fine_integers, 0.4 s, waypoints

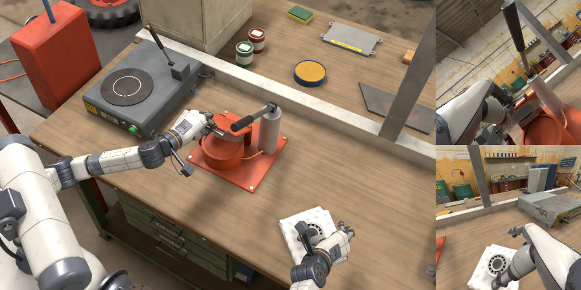R 515 -407 139, 51 43 -75, 72 -69 9, 96, tips 15 -13 123, 24 105 125, 6 106 126, -10 40 66, -22 39 60. L 617 4 215, 69 -10 -72, -70 17 -69, 0, tips 15 -40 124, 24 -51 125, 5 -49 122, -10 -43 56, -22 -42 51. Camera -48 -449 1188, 51 33 -80, 52 -85 -2
51470,-40699,13890,-25237,-11202,-10059,9600,1522,-1260,12284,2398,10469,12468,640,10636,12553,-1016,3992,6601,-2159,3868,5967,61696,414,21474,-15806,19595,-7449,0,1548,-4034,12383,2387,-5116,12514,530,-4859,12162,-1037,-4301,5569,-2193,-4165,5086

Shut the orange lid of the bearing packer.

51375,-40723,13935,-25240,-11198,-10077,9600,1511,-1283,12327,2399,10556,12437,619,10590,12548,-1021,3986,6592,-2133,3866,5975,57624,269,14812,-16237,19427,-6865,0,1663,-5543,11780,2179,-4354,12216,527,-4762,12105,-1060,-4333,5549,-2151,-4161,5082
